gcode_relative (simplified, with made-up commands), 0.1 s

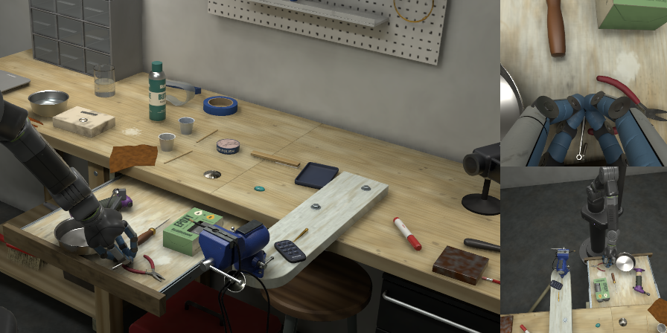R 378 407 18, 48 22 -85, 9 -98 -20, 5, tips 0 -8 148, 9 1 147, 1 12 147, -9 0 147. Camera 308 -1210 1049, 19 88 -44, 98 -20 4

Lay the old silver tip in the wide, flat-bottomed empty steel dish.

G91 G1 X0.0 Y-0.2 Z8.7 A0.0 B0.0 C0.0 S0.0
M100 (thumb) 0.0 1.5 -0.5
M100 (index) -1.7 0.1 0.2
M100 (middle) 0.0 -0.9 0.0
M100 (ring) 1.3 0.0 0.3
